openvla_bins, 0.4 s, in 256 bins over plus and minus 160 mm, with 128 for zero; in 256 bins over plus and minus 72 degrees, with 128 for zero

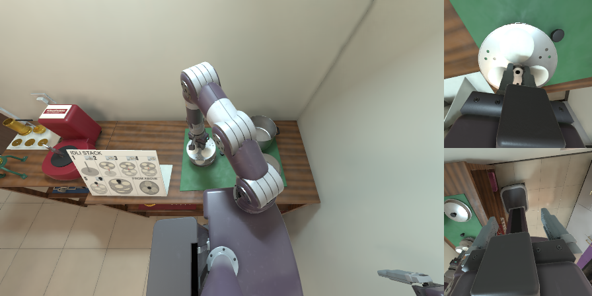R 403 348 356, 0 49 87, 9 87 -49, 94. L -118 -11 885, -1 49 87, 90 38 -21, 22. Base. Head 85 60. Camera 915, 0 -49 -87

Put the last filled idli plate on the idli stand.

128 128 128 128 128 128 255 128 131 133 128 128 128 0 128 128 128 128 128
